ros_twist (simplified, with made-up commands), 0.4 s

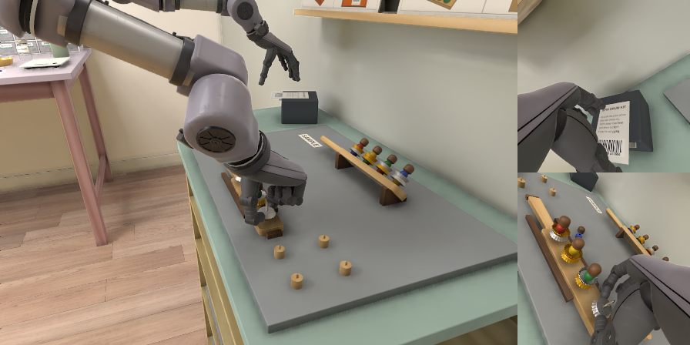R 319 -534 32, 0 0 -100, 93 38 0, 13, tips 15 26 109, 22 63 109, 5 45 65, -12 42 58, -27 39 52. L 622 -25 130, 0 0 -100, -100 0 0, 96, tips 15 12 123, 26 -105 124, 5 -106 125, -16 -106 122, -40 -102 103. Base. Camera 97 -961 351, 39 81 -45, 90 -44 -2

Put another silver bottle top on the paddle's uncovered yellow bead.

right_twist: {linear: {x: -0.001, y: 0.000, z: -0.004}, angular: {x: 0.00, y: 0.00, z: 0.00}}
right_gripper: {position: 0.014}
right_thumb: {thumb_x: -0.003, thumb_y: -0.012, thumb_z: 0.005}
right_index: {index_x: 0.000, index_y: 0.014, index_z: 0.005}
right_middle: {middle_x: 0.000, middle_y: 0.000, middle_z: 0.000}
right_ring: {ring_x: 0.000, ring_y: 0.000, ring_z: 0.000}
right_little: {little_x: 0.000, little_y: 0.000, little_z: 0.000}
left_twist: {linear: {x: 0.000, y: 0.000, z: 0.000}, angular: {x: 0.00, y: 0.00, z: 0.00}}
left_gripper: {position: 0.096}
left_thumb: {thumb_x: 0.000, thumb_y: 0.000, thumb_z: 0.000}
left_index: {index_x: 0.000, index_y: 0.000, index_z: 0.000}
left_middle: {middle_x: 0.000, middle_y: 0.000, middle_z: 0.000}
left_ring: {ring_x: 0.000, ring_y: 0.000, ring_z: 0.000}
left_little: {little_x: 0.000, little_y: 0.000, little_z: 0.000}
cmd_vel: {linear: {x: 0.000, y: 0.000}, angular: {z: 0.000}}
